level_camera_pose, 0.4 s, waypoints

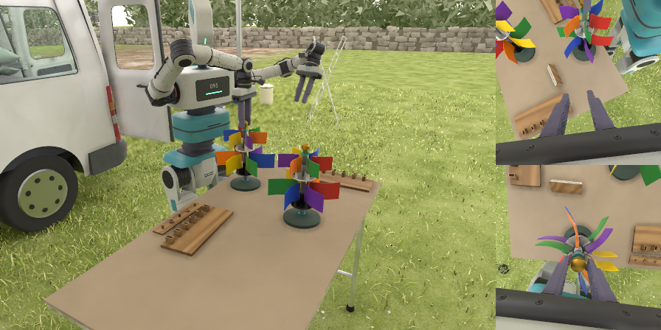R -18 439 1572, 0 100 0, -54 0 -84, 37. L 256 368 1746, -31 91 -28, -68 -1 73, 38. Base. Camera 1527, 0 38 93, 100 1 0
R496610643500600500446500416037 L564592686469591472432499573038 B500500500

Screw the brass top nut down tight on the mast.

R496610643500600500446500416031
